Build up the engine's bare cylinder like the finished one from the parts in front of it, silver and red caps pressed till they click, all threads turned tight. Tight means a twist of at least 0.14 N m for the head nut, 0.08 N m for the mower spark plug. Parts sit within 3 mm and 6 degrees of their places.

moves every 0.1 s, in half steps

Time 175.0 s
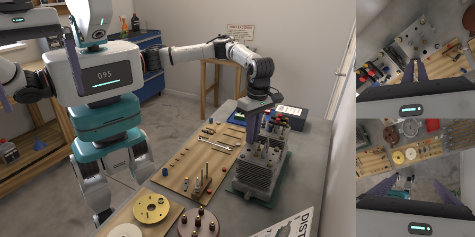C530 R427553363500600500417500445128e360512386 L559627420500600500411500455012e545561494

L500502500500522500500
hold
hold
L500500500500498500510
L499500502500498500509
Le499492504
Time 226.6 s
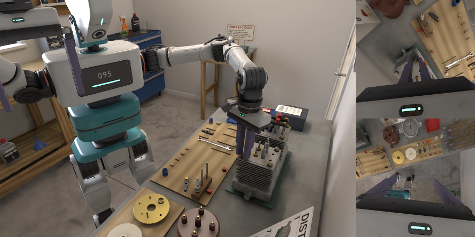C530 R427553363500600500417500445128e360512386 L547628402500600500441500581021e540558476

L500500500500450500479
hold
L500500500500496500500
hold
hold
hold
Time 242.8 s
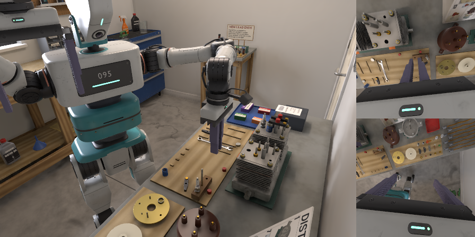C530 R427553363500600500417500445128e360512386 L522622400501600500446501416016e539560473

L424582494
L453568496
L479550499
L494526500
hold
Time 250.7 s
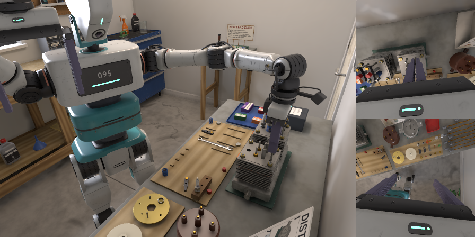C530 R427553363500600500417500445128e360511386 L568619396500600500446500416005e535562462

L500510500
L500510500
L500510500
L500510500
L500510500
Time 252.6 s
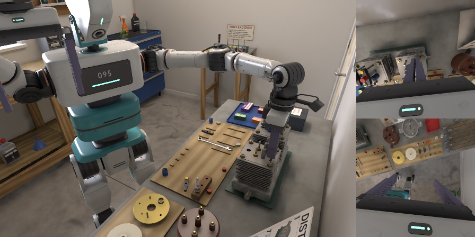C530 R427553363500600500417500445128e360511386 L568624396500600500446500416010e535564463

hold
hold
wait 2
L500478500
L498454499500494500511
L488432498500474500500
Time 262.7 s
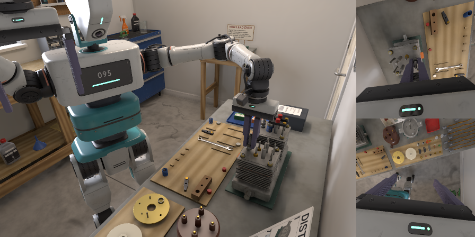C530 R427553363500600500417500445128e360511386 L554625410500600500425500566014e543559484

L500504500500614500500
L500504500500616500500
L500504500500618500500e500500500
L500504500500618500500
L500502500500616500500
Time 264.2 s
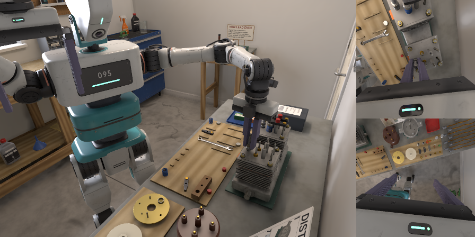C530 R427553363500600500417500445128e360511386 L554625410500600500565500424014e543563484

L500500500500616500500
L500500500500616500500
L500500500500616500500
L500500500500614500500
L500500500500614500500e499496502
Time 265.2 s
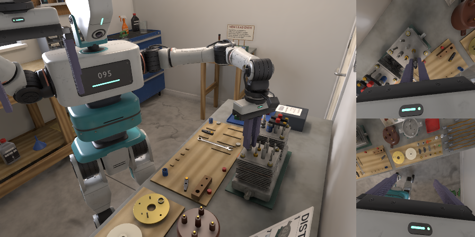C530 R427553363500600500417500445128e360512386 L554625410500600500406500465014e543564484

L500500500500512500500
hold
hold
L500500500500500500510
hold
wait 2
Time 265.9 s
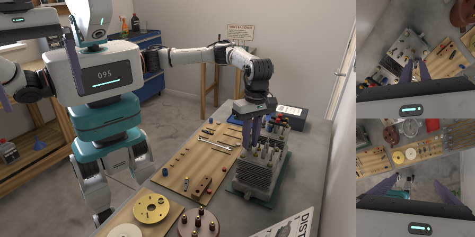C530 R427553363500600500417500445128e360512386 L554625410500600500406500467025e543564484

hold
hold
L500500500500494500500
L500500500500468500500
L500500500500438500500
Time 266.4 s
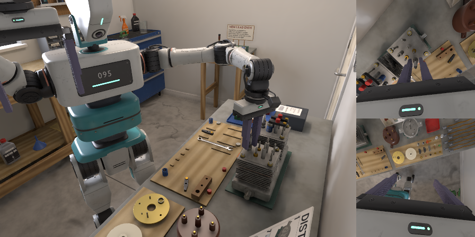C530 R427553363500600500417500445128e360512386 L554625410500600500412500452024e543564484

L500500500500412500500
L500500500500396500500e499494502
L500500500500388500500
L500500500500386500500
L500500500500386500500
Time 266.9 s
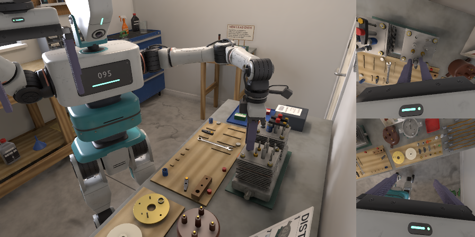C530 R427553363500600500417500445128e360511386 L554625410500600500494500400024e543563484

L500500500500386500500
L498500499500386500500e499492504
L498500499500386500500
L501500498498388499500
L502500501498388499500
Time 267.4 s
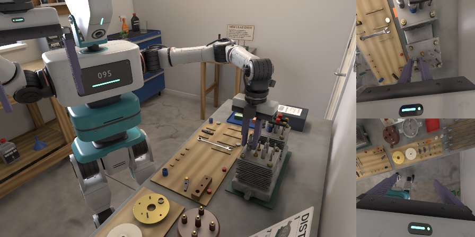C530 R427553363500600500417500445128e360512386 L554625410500600500585500447024e543562484

L500500500500386500500
L500500500500386500500
L500500500500386500500e499492504
L500500500500386500500
L500500500500386500500
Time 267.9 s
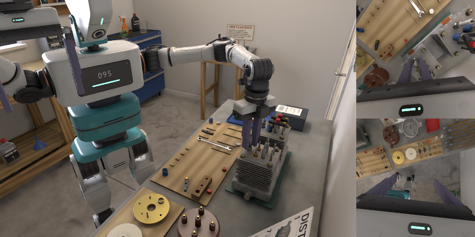C530 R427553363500600500417500445128e360512386 L554625410500600500587500550024e543561484

L500500500500386500500
L500500500498386499500
L500500500498388499500
L500500500500388500500e498490499
L500500500500386500500
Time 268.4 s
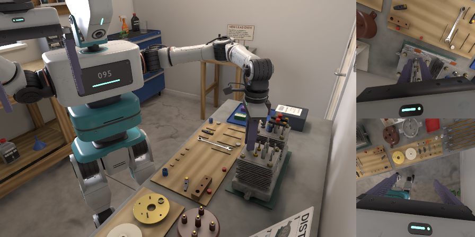C530 R427553363500600500417500445128e360512386 L554625410500600500508500600024e543560484

L500498500500386500500
L500500500499390502500
L500500500500410500500
L500500500500436500487
L500500500500466500500
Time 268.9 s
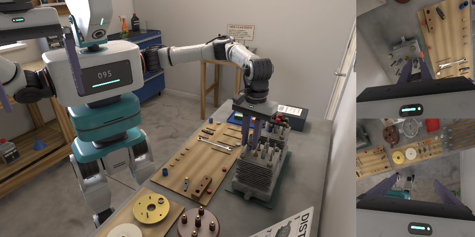C530 R427553363500600500417500445128e360512386 L554625410500600500426500567024e543560484

hold
L500500500
L500500500500504500500
L500500500500530500500
L500500500500562500500
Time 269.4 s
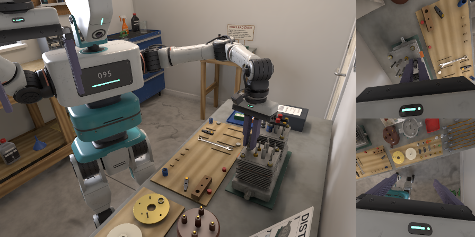C530 R427553363500600500417500445128e360512386 L554625410500600500436500577015e543560485

L500500500500590500500
L500500500500606500500e500498500
L500500500500612500500
L500500500500614500500
L500500500500614500500
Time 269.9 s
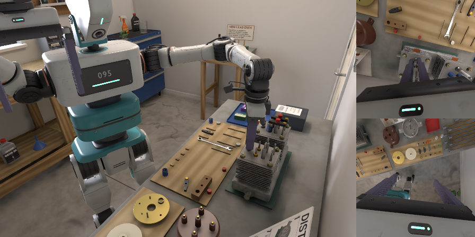C530 R427553363500600500417500445128e360511386 L554625410500600500531500595015e543561484

L500500500500614500500
L500500500500614500500
L500500500500614500500
L500500500501614498500e499498502
L500500500501614498500
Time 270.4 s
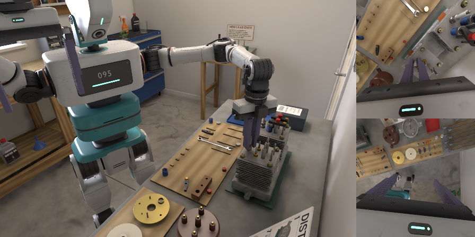C530 R427554363500600500417500445128e360511386 L554625410500600500598500518015e543562484

L500500500500614500500
L500500500500614500500
L500500500500614500500
L500500500500614500500
L500500500500614500500e500500500
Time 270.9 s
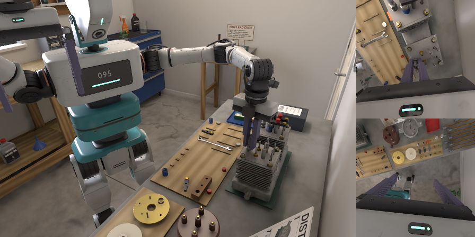C530 R427553363500600500417500445128e360512386 L554625410500600500562500421015e543563484

L500500500500614500500
L500500500500614500500
L500500500500614500500
L500500500500614500500e499496502
L500500500500614500500
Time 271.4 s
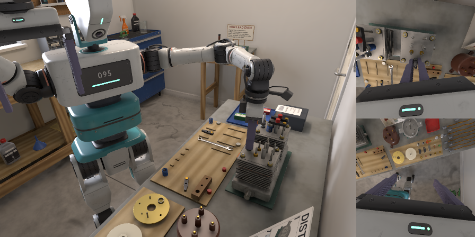C530 R427553363500600500417500445128e360511386 L554625410500600500460500408015e543563484

L500500500500614500500
L500500500500610500500
L500500500500590500500
L500500500500564500500
L500500500500534500500
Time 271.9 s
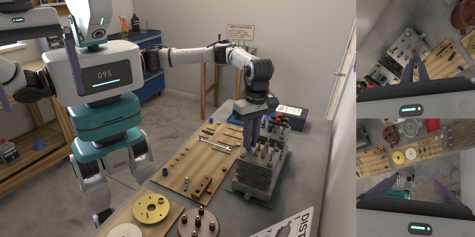C530 R427553363500600500417500445128e360511386 L554625410500600500406500466015e543564484

hold
hold
L500500500500500500510
L500500500500500500509
hold
hold
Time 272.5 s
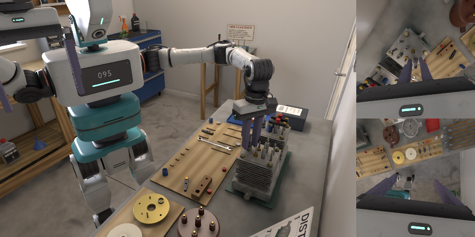C530 R427553363500600500417500445128e360511386 L554625410500600500405500468024e543564484

L500500500500494500500
L500500500500470500500
L500500500500440500500
L500500500500412500500
L500500500500394500500e499492502
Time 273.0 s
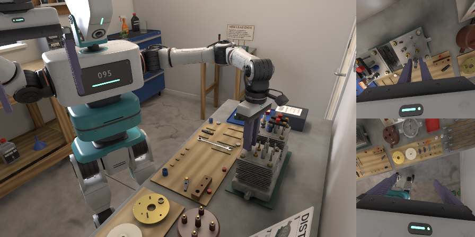C530 R427553363500600500417500445128e360511386 L554625410500600500434500425024e543564484

L500500500500388500500
L500500500500386500500
L500502500500386500500
L500500500500386500500
L500500500500386500500
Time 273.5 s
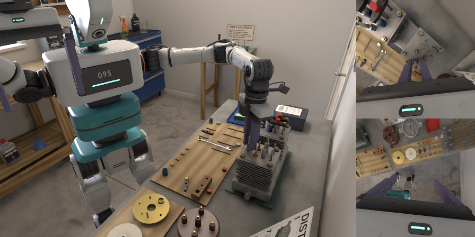C530 R427553363500600500417500445128e360511386 L554625410500600500535500406024e543563484

L500500500500386500500e499492504
L500500500500388500500
L498498499500388500500
L500500500498386499500
L500500500498386499500
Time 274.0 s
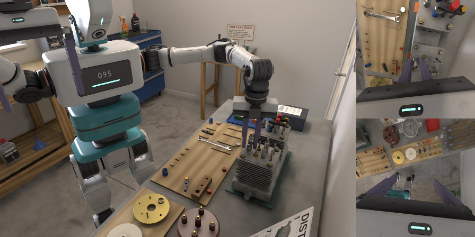C530 R427553363500600500417500445128e360512386 L554625410500600500599500486024e543562484

L500500500500386500500
L501500498500386500500e499494497
L500500500500386500500
L500500500500386500500
L500500500500386500500
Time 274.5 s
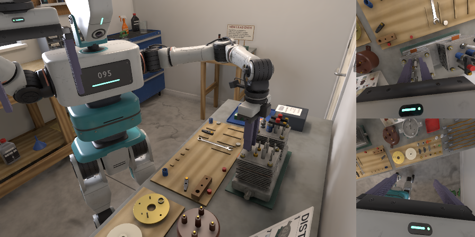C530 R427553363500600500417500445128e360511386 L554625410500600500559500581024e543562484

L500500500500388500500e499492497
L500500500500388500500
L500500500500386500500
L500500500500386500500
L500500500500390500500
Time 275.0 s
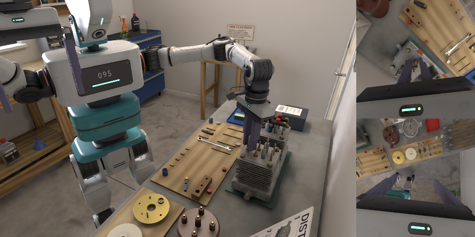C530 R427553363500600500417500445128e360511386 L554625410500600500457500590024e543561484

L500500500500410500500
L500500500500436500488e499492504
L500500500500466500500
hold
L500500500500498500500
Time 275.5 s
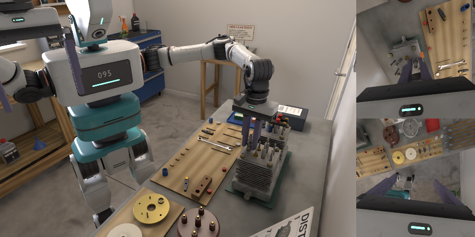C530 R427553363500600500417500445128e360511386 L554625410500600500425500566015e543559484

hold
hold
L500500500500506500500
L500500500500532500500
L500500500500562500500
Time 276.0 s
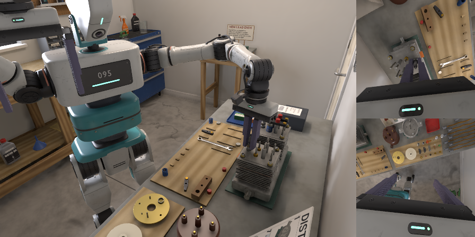C530 R427553363500600500417500445128e360511386 L554625410500600500437500577015e543560484

L500500500500588500500
L500500500500604500500
L500500500500612500500
L500500500500614500500
L500500500500614500500e500500500
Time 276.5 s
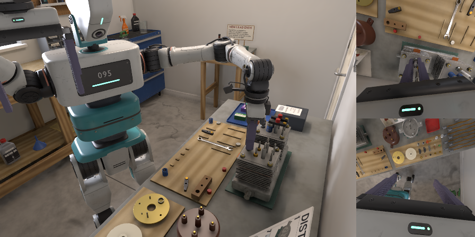C530 R427553363500600500417500445128e360511386 L554625410500600500531500595015e543561484

L500500500500614500500
L500500500500614500500
L500500500500614500500
L500500500500614500500
L501500498500614500500
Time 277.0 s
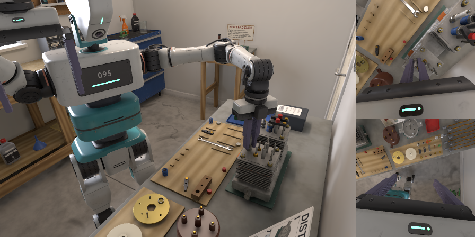C530 R427553363500600500417500445128e360511386 L554626410500600500599500517015e543562484

L501500498500614500500e499500502
L500500500500614500500
L500500500500614500500
L500500500500612500500
L500500500500612500500
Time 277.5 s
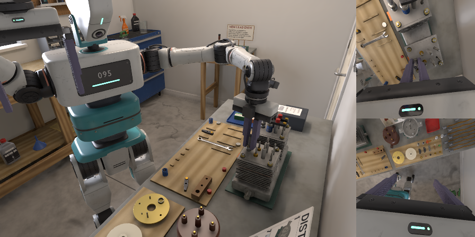C530 R427553363500600500417500445128e360511386 L554626410500600500562500422015e543563484

L500500500500614500500e499496502
L500500500500614500500
L500500500500614500500
L500500500500614500500
L500500500500614500500
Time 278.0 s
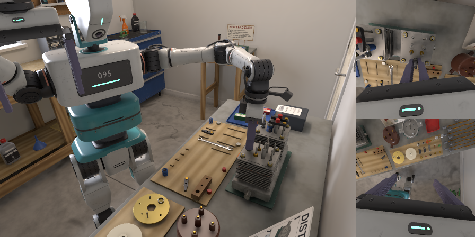C530 R427553363500600500417500445128e360512386 L554626410500600500460500408015e543564484

L500500500500614500500
L500500500500610500500
L500500500500590500500
L500500500500564500500e499494502
L500500500500534500500
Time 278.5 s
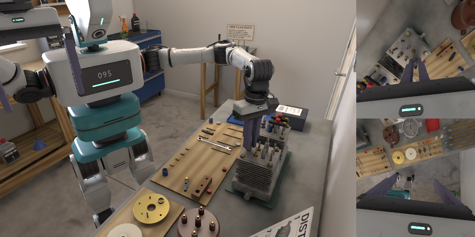C530 R427553363500600500417500445128e360512386 L554626410500600500406500466015e543564484

L500500500500512500500
hold
hold
L500500500500500500510
L500500500500500500509
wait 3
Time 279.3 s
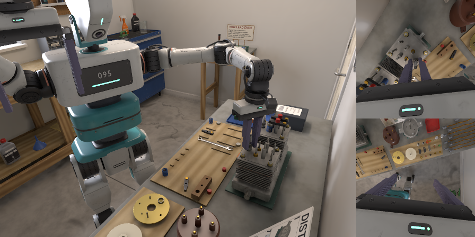C530 R427553363500600500417500445128e360512386 L554626410500600500405500468024e543564484

hold
L500500500500494500500
L500500500500468500500
L500500500500438500500
L500500500500412500500
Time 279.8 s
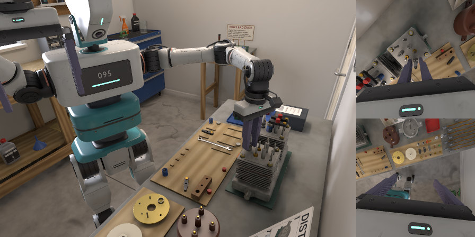C530 R427553363500600500417500445128e360512386 L554626410500600500416500446024e543564484

L500500500500396500500
L500500500500388500500
L500500500500386500500
L500500500500386500500e499492502
L500500500500386500500
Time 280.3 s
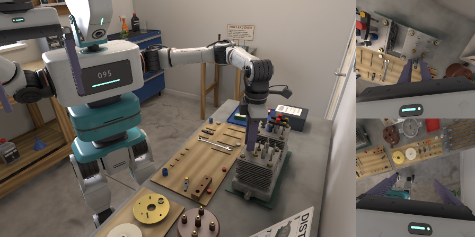C530 R427553363500600500417500445128e360511386 L555626410500600500503500400024e543563484

L500500500500386500500
L500500500500386500500
L500500500500388500500
L500500500498388499500
L500500500498386499500e500492500
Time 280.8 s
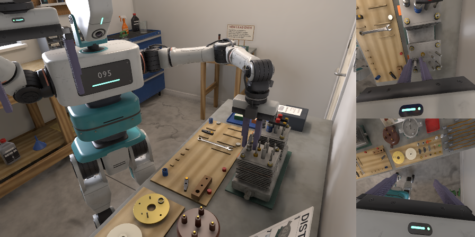C530 R427553363500600500417500445128e360511386 L554626410500600500589500455024e543563484

L500500500500386500500
L500500500500386500500
L500500500500386500500
L500500500500386500500
L500500500500386500500
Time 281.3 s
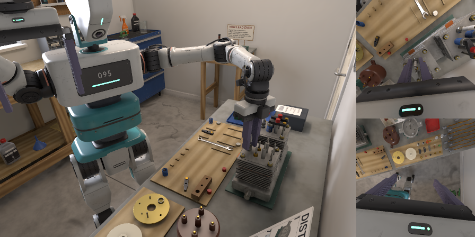C530 R427553363500600500417500445128e360511386 L555626410500600500581500558024e543562484

L500500500500386500500e499492504
L500500500500388500500
L498500499500388500500
L500500500500386500500
L500500500500386500500
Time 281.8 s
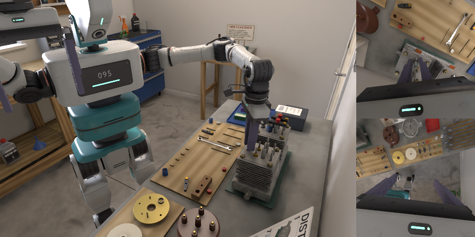C530 R427553363500600500417500445128e360511386 L554626410500600500488500599024e543561484

L500500500500390500500
L500500500500410500500e498488499
L500500500500436500488
L500498500500466500500
L500500500
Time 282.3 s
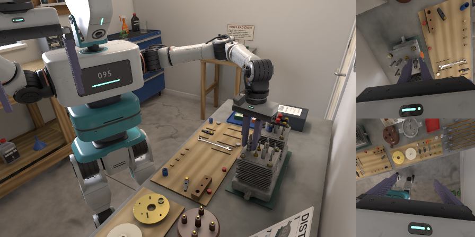C530 R427553363500600500417500445128e360512386 L554626410500600500425500567024e543559484

hold
L500500500500500500500
hold
L500500500500506500500
L500500500500532500500
